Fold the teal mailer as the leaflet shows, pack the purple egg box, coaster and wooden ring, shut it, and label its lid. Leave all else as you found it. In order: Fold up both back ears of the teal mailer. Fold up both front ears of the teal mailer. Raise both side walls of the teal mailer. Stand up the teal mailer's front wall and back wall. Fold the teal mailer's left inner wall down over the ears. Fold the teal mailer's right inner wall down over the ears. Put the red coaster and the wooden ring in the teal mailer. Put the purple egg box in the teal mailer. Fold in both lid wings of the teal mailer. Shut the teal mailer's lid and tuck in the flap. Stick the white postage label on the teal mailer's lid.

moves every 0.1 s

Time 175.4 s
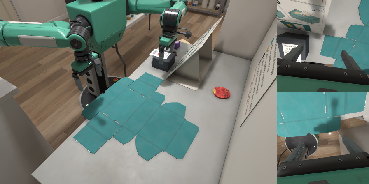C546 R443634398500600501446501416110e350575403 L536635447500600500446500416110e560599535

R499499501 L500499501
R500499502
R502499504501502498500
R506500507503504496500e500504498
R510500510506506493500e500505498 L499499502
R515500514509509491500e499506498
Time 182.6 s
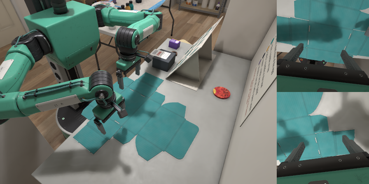C546 R473647353505600507441509419110e378608341 L488635401500600500442500419110e517600487

hold
R500504500500500500460e501498500 L507506505499500500460e505495507
R501510499500500500460 L517514508499500501460e509494514
R502516499500500500460 L526522512498500501460e513504521
R501521497500500500460 L530528514498500501460
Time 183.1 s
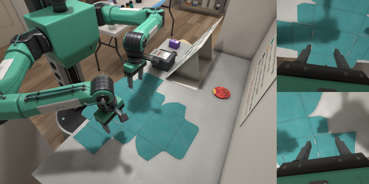C546 R473651353505600507441509419069e378608340 L495640403499600499442498419067e521599493

R502524496500500500475 L533529515498500502477
R502525496 L534528514498500502500
R502525496499499500500 L534529515498500501500
R501523496 L533530515498500501500
R501519498 L533529515498500501500
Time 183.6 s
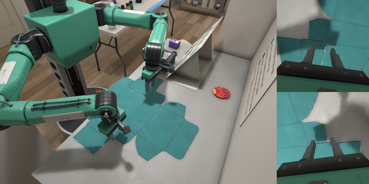C546 R474667350505600507442508419044e378615340 L515659412496600495442493419044e527610506

R501515499 L531527514498500501500
R500511501 L523525511
R499508501 L513522507499500500500
R499507501 L505517503
R499507501 L502513501
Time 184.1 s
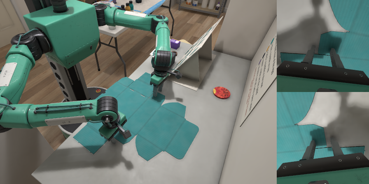C546 R474672349505600507442508419044e378618341 L524671415495600493442491419044e530617512

L500507501
R500505501
R500505501501500500500
hold
L499503500
R502504504 L498503497
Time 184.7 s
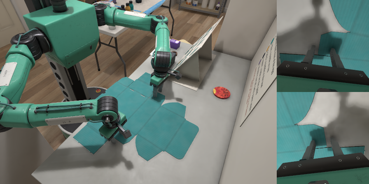C546 R474672349505600506442508419044e378618341 L524671415496600494442492419044e529617512

R505503507 L497503493
R507502509 L496502490
R507501509e506498501 L496501490
R505500506 L497500493
R504498505 L498498497
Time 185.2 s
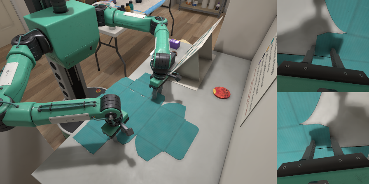C546 R476672351504600506442507419045e381617341 L523671412496600494442493419045e528618508

R502495504 L498495498
R502491504 L497491498
R502485506 L495485497
R503482508 L494482496
R506480511 L492480493
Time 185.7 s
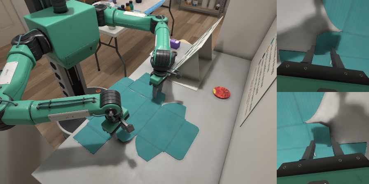C546 R477666352504600506442507419046e381615341 L523666411496600494442493419045e528615508

R509480513 L490480489
R511481517 L488481486
R513484520 L486484483
R514489522 L484489480
R515495523502500499500 L483494479498500502500
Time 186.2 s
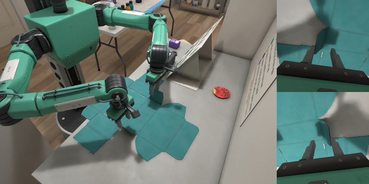C546 R483656360505600506442507419045e387611343 L517656404496600494442493419045e525610500

R516499524506500497500 L482499478495500504500
R515504523509500494500e505507502 L483504478491500506500
R514509521512500492500 L484510479488500509500
R512515519514500491500 L486515482487500510500
R510522516512500493500 L489522486489500508500
